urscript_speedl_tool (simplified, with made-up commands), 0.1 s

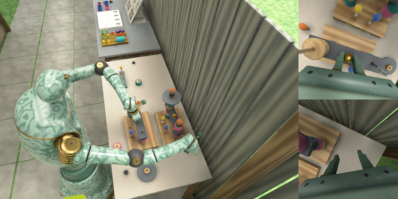R 253 1161 531, 21 94 27, 78 0 -62, 56. L -67 1138 727, 25 97 9, 35 0 -94, 25. Base. Camera 1309, 0 79 62, 100 0 0

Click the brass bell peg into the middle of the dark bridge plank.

right: speedl(in_tool([0.000, 0.000, 0.000, 0.00, 0.00, 0.00]), a=5)
right: rq_move(124)
left: speedl(in_tool([-0.003, -0.003, 0.000, 0.00, 0.00, 0.00]), a=5)
left: rq_move(152)
set_base([0.000, 0.000, 0.00])
